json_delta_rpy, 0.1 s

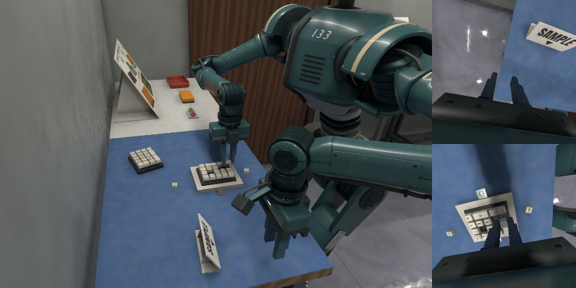R 303 -29 60, 0 1 -100, -100 -1 0, 17. L 323 343 107, 0 0 -100, 1 -100 0, 30. Base. Camera 536 677 540, -23 -84 -50, -97 25 3

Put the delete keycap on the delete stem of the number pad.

{"right": {"position": {"x": 0.6, "y": -0.7, "z": -5.0}, "grip": 0.10}}
